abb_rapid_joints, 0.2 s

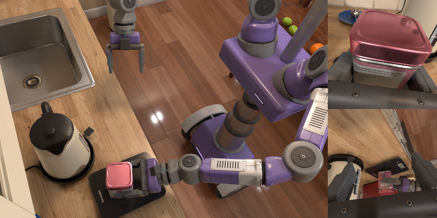R joints 36 51 49 81 -34 54 -57, 575 -167 189, 18 47 -87, -94 35 0, 94. L joints 44 86 57 76 -23 -15 111, 733 160 88, 91 -33 -26, -34 -94 0, 77. Torso joints 352. Camera 779 414 908, -30 -45 -84, -90 44 8
T_ROB_R: MoveAbsJ [36.4,50.7,48.6,80.8,-33.6,54.0,-56.7], vmax, fine, tool0;
T_ROB_R: g_MoveTo 94.0;
T_ROB_L: MoveAbsJ [44.1,86.3,57.1,75.8,-22.7,-15.5,111.3], vmax, fine, tool0;
T_ROB_L: g_MoveTo 77.2;
Set_torso [352.2];

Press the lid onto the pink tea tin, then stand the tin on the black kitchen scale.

T_ROB_L: MoveAbsJ [44.3,86.9,57.3,75.7,-23.2,-15.5,111.2], vmax, fine, tool0;
T_ROB_L: g_MoveTo 67.5;
